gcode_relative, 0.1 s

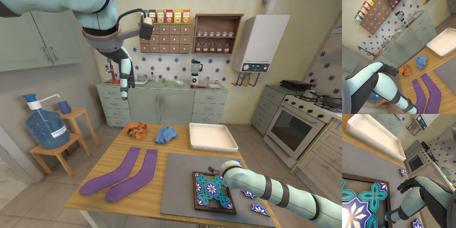R 431 -335 68, 0 0 -100, 58 -81 0, 61, tips 13 3 105, 18 76 105, 4 76 105. L 463 68 527, 0 0 -100, -100 0 0, 81, tips 13 10 103, 18 -89 104, 3 -90 105. Base. Camera 149 -4 621, 87 -13 -48, -13 -99 2

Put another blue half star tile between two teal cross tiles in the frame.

T1 G91 G1 X15.3 Y-17.5 Z-0.2 A-0.1 B0.0 C1.1 S62.3
